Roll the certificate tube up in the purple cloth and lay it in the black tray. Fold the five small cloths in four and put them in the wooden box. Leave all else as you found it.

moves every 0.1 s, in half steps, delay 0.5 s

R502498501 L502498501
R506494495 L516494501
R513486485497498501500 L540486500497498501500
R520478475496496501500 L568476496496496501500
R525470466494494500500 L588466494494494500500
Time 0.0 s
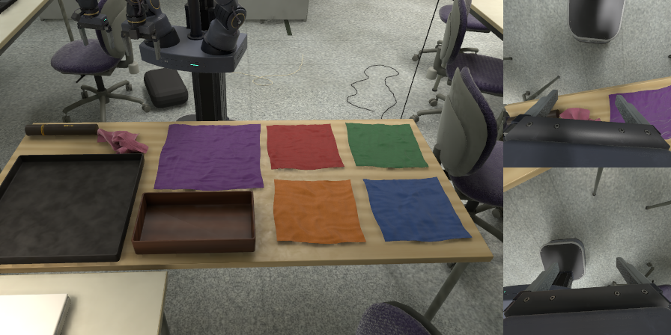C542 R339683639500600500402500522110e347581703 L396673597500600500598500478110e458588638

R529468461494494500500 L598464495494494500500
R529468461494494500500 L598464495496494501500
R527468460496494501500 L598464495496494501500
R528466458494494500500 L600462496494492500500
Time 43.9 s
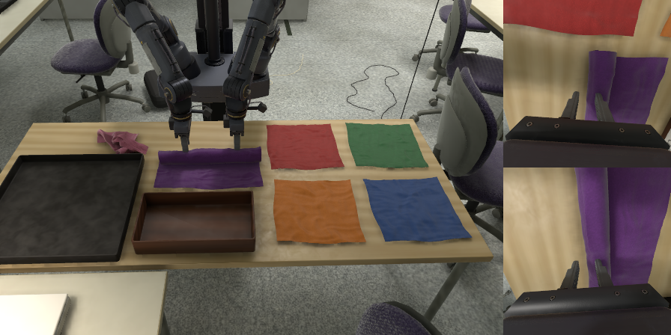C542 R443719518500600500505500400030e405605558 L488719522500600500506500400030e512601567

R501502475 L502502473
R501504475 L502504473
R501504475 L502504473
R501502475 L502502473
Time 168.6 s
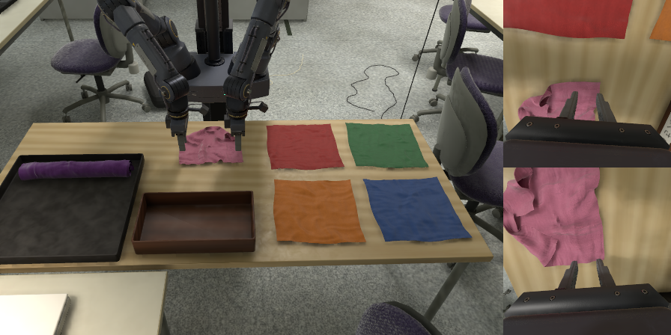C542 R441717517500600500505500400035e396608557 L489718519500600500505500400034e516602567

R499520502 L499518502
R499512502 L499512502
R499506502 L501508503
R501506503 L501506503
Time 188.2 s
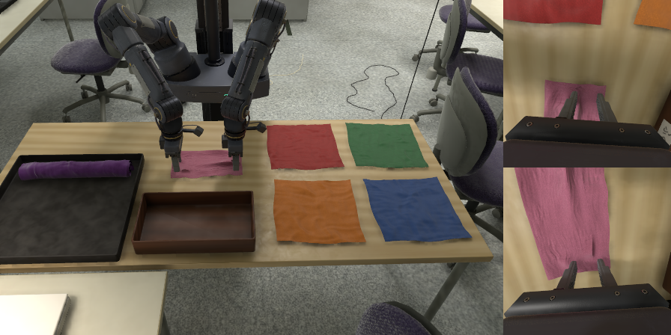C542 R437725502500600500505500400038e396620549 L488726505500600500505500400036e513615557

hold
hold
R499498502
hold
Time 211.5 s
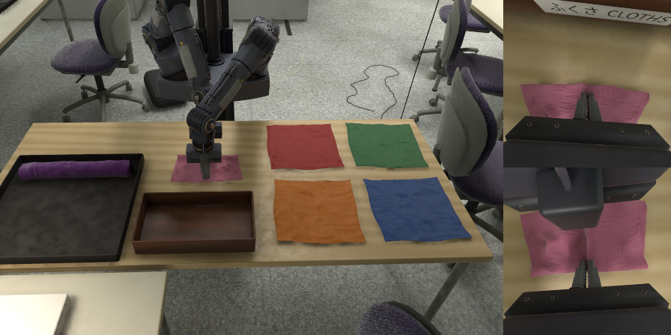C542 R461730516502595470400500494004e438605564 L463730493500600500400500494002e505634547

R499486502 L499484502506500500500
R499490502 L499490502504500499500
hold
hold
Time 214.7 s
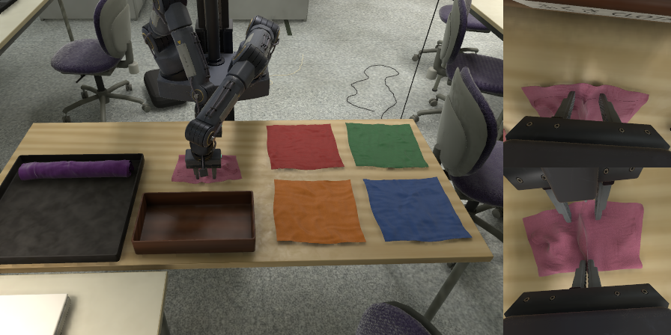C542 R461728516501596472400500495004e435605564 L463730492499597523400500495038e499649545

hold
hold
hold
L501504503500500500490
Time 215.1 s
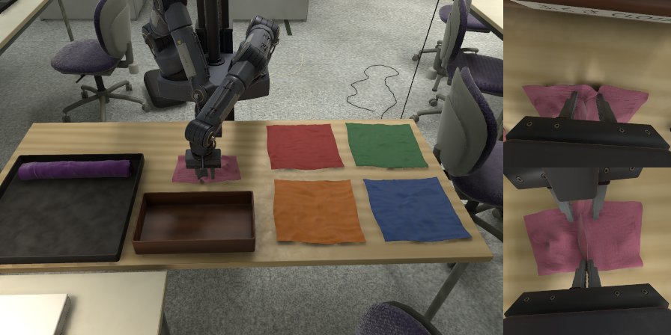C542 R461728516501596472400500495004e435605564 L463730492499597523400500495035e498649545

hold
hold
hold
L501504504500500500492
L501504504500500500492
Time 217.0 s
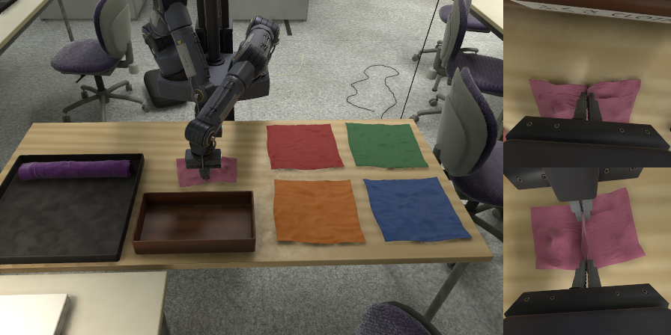C542 R461728516501596472400500495004e435605564 L463730492499597523400500495003e498649545

R499496502 L499492502
R499492502 L499482502
R499486502 L499474502
R499480502 L501472504
R499476502 L501474504
R499478502 L499476502
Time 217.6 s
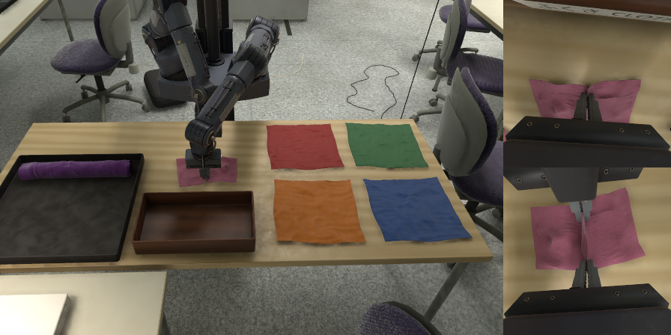C542 R461728516501596472400500495004e435604564 L463730492499597523400500495003e499649545

R502484501 L500484500
R502490501 L499490502
hold
hold
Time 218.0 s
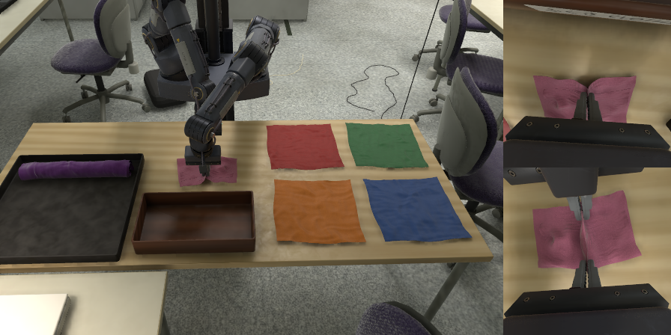C542 R461726516501596472400500495004e434603565 L463726492499597523400500495003e499646545

hold
hold
hold
R499480502 L501478503
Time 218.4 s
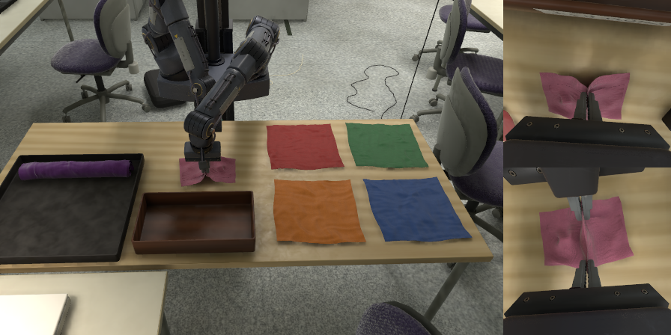C542 R461722515502596472400500494004e432601566 L463723492499597523400500495003e499644545

R499458502 L501456503
R499436502e457472518 L499434502
R499426502 L499428502
R498422499500498500500 L502422501502498501500
R498426499502494501500 L504426501502494501500
R494440498501486503500 L506440500499486502500
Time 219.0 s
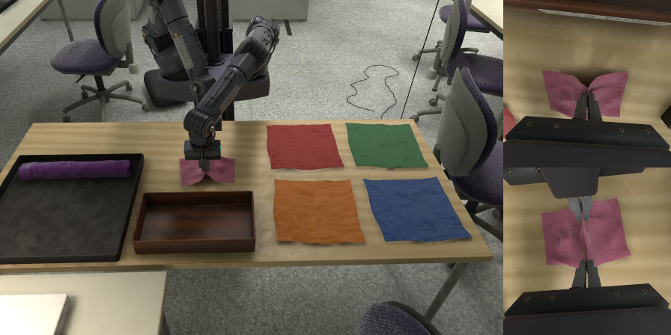C542 R461720515501596472400500495004e431600567 L463720492499597523400500495003e499643546

R491456495499478504500 L509456499499478504500
R490464491498470506500 L513466498500470506500
R491468489498466506500 L516468497500466506500
R488472490498464506500 L518472497498464506500
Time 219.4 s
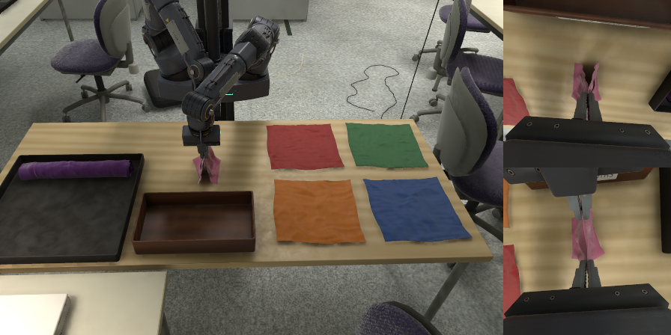C542 R461705515502596472400500493004e423594572 L463705492498597524400500493002e500637547

R487474489498464506500 L515472500498464506500
R487472488498466508500 L515472500496464505500
R490474486496466505500 L513472500496466507500
R492478487496466505500 L515476500496466507500
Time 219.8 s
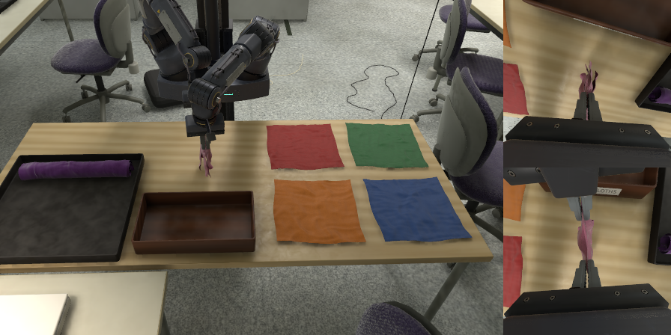C542 R460696514503596472402497479004e415591574 L465696492493597523402497480002e503632549

R490484486496466505500 L514482502496466507500
R490488486494466506500 L513488504496464505500
R490492486494466506500 L511492506494464506500
R492496487494464506500 L510496507494466506500
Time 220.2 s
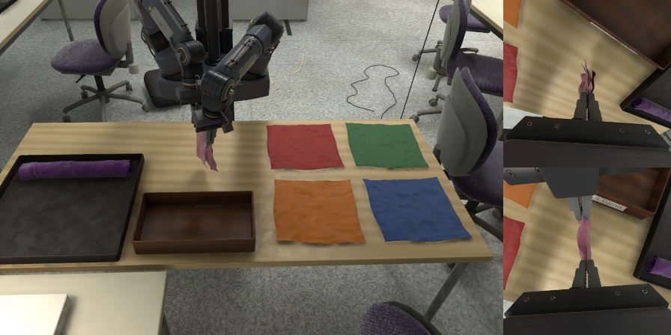C542 R457690511507596472412492452004e408590575 L468690491482597517413493452002e511625551

R492496485494466506500 L508496507494468506500
R492496485492466506500 L508496507492466504500
R492496485492466504500 L508494507492466504500
R492496485492464504500 L508494509492464504500
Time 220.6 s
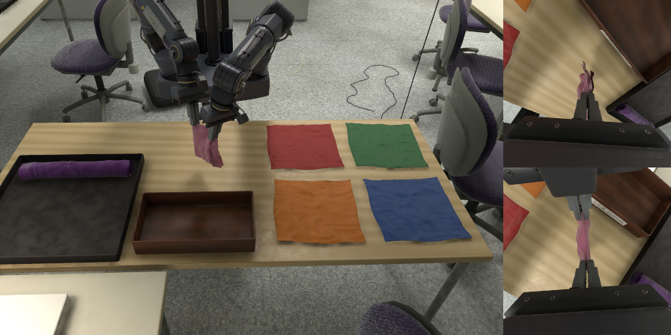C542 R455687508510595471428487432004e403591574 L471687491474596509428487432002e518618555

R493496483492464504500 L506494508492464504500
R495494482491466503500 L506496508492466504500
R497494482491466501500 L506496508491466503500
R497496484491466501500 L503496509491466501500
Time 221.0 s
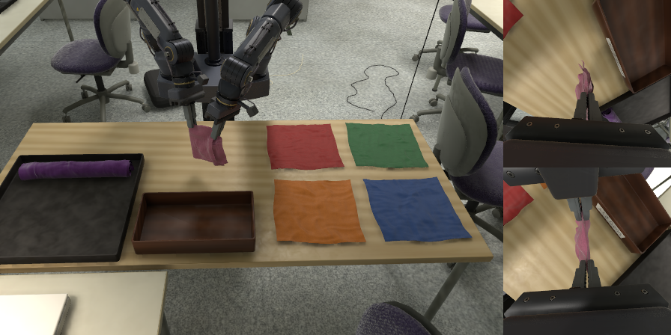C542 R453686504513594469447480417004e399592573 L473686492470595497447481417002e524611561

R497496484491466501500 L501494511491466501500
R497496482491466501500 L501494509491466501500
R499496483491468501500 L503494509491468501500
R500496487494474500500 L502496507494476500500
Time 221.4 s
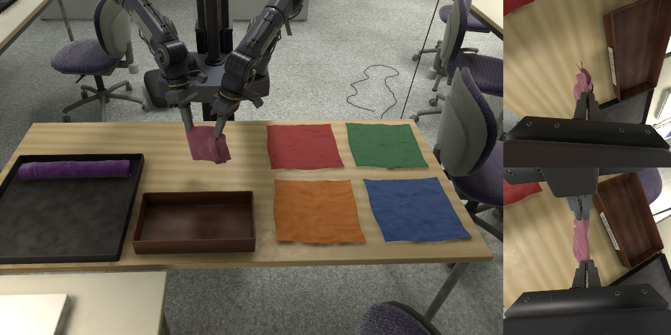C542 R452685500519593468471474408004e395594571 L474686493470594484471475408002e527604567

R500496492496484499500 L500498506496484499500
R501498496498492499500 L501498504498490499500
hold
hold
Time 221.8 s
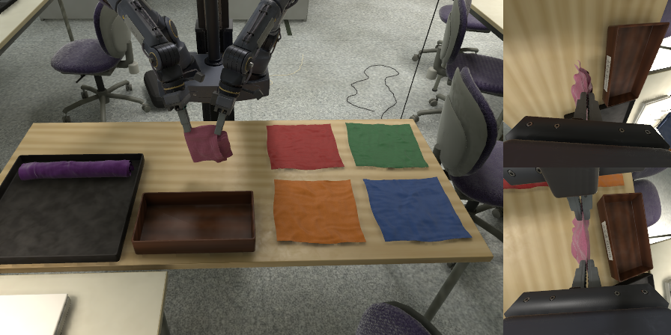C542 R451685496526591468494468405004e390598569 L475685495474592470495468405002e525598573

hold
hold
L499500502
hold
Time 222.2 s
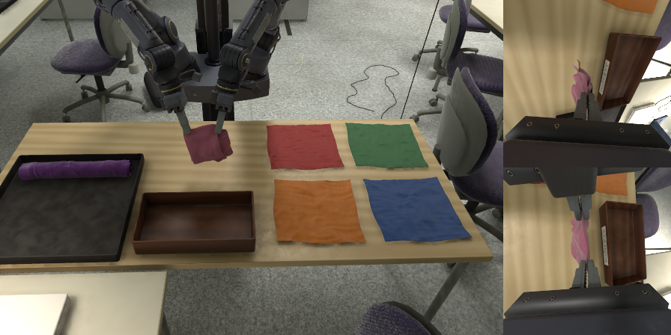C542 R451685494530590469505466406004e387600567 L475685496478591465505466406002e522594576

hold
hold
hold
R499498502500498500500 B503495500
B510484500
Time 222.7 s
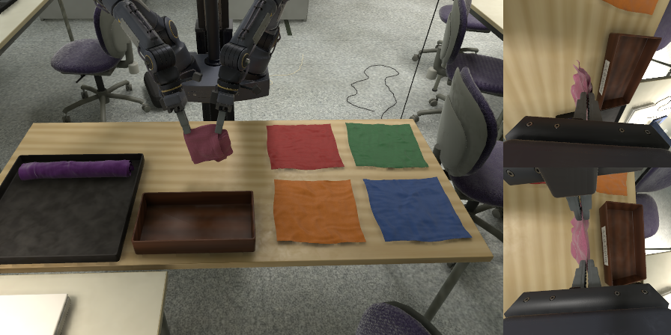C542 R451685494530590469504466406004e387600567 L475685496478591466505466406002e522594576

B518470499
R494502498 B525458499
B528453499
B528455499
B523462499
B516473499
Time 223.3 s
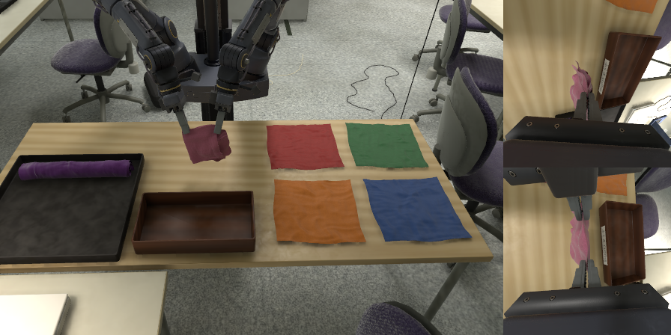C542 R450684493530590469505466406004e384600565 L473685494478591465505465406002e519594575

B508487500
hold
hold
hold
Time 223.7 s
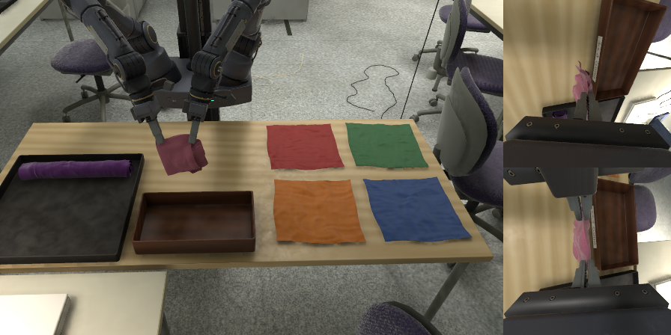C542 R431685480530590469505466406004e366600553 L454685482478591466504466406002e501594562

hold
hold
hold
hold
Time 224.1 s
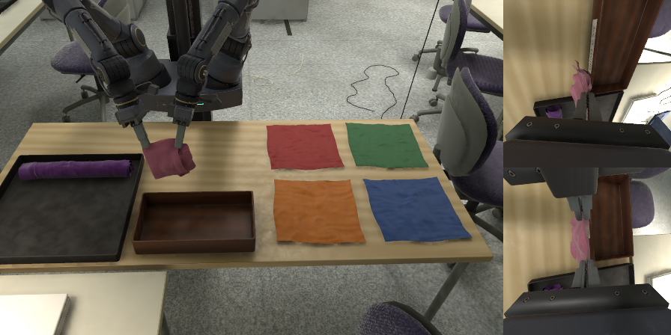C542 R424684476530590469505466406004e359600549 L447685477478591466505466406002e495594558

hold
hold
hold
hold
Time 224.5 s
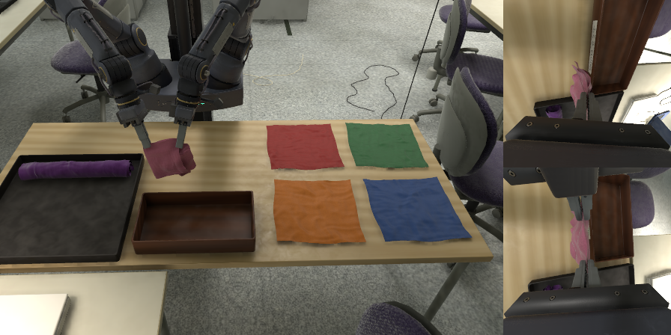C542 R424685476530590469505466406004e359600549 L447685477478591466505466406002e495594558

R503500482497500501500 L503498484498500499500
R506500462494500500500 L506500462496498501500
R508502442492500500500 L508502442492498500500
R508502429492500500500 L509502432490500499500
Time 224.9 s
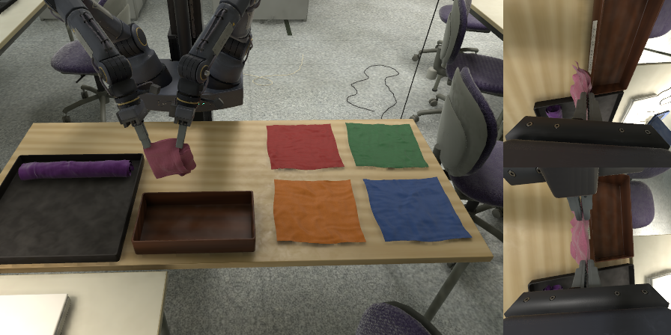C542 R424685476530590469505466406004e359600549 L447685477478591466505466406002e495594558

R509502425491500501500 L509500425490500499500
R511500426489500501500 L509500423489500501500
R511500426490500499500 L509500423489500501500
R509500425490500499500 L511500426490500499500
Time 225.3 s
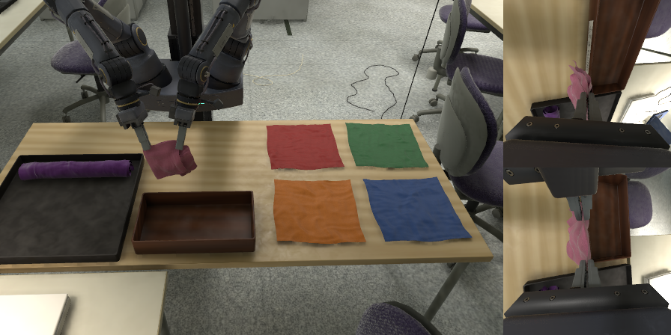C542 R425685473529590468505465406004e361602547 L448685475478591465504465406002e494596556

R509500423490500499500 L509502425490500499500
R511500424490500499500 L509502425489500501500
R511502424490500499500 L511500424489498501500
R510500428489500501500 L510500428490498499500
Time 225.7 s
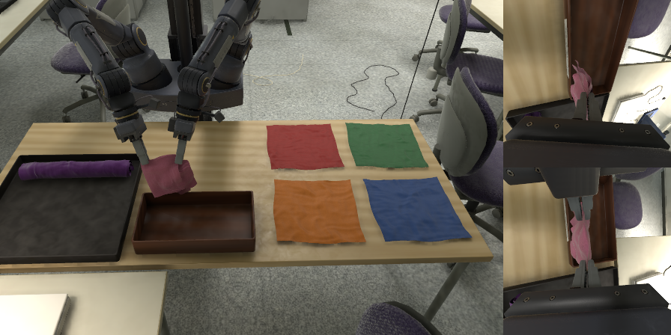C542 R426685458529588463505460409004e365609539 L449685460479589459505459409002e493603548

R507500445492500500500 L507500445492500500500
R504498466494500500500 L504498466
R503498484 L503496484
R501496496 L501498496498500499500
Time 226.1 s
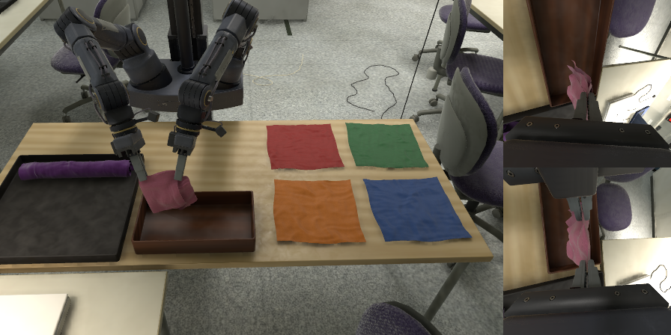C542 R429686440530585457505453412004e371619531 L452686441478586453504453412002e491613540

L500498500
hold
R499500502
hold
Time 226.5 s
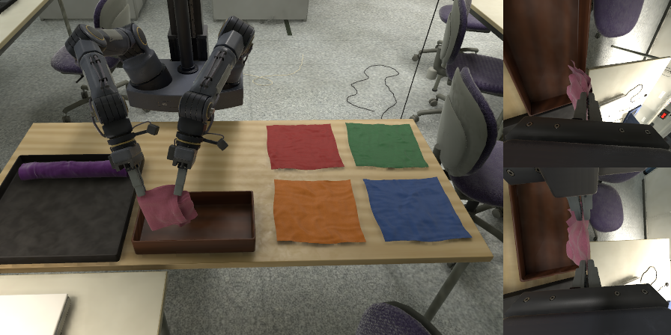C542 R430687428531583452505449414004e378628526 L453686430479583449505448414002e488623534

hold
hold
hold
hold
